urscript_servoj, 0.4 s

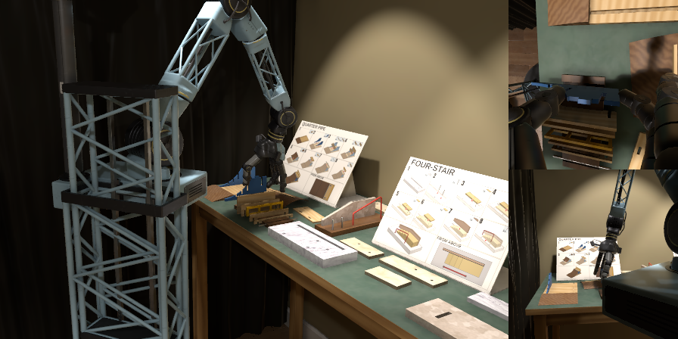R joints 28 29 2 123 25 41 -8, 538 -148 948, -1 33 -94, 77 -60 -22, 76, tips 0 -52 176, 30 102 174, 0 47 178, -30 95 176. Torso joints 535. Camera -1328 -897 1505, 90 37 -25, 38 -92 1
servoj([0.4845, 0.5019, 0.0274, 2.1382, 0.4361, 0.7150, -0.1368])
rq_move(128)
set_thumb([0.000, -0.052, 0.176])
set_index([0.030, 0.102, 0.174])
set_middle([0.000, 0.047, 0.178])
set_ring([-0.030, 0.095, 0.176])
set_torso([0.535])

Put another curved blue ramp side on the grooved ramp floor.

servoj([0.4827, 0.4945, 0.0253, 2.1363, 0.4329, 0.7260, -0.1314])
rq_move(153)
set_thumb([0.000, -0.042, 0.175])
set_index([0.030, 0.107, 0.170])
set_middle([0.000, 0.033, 0.176])
set_ring([-0.030, 0.095, 0.177])
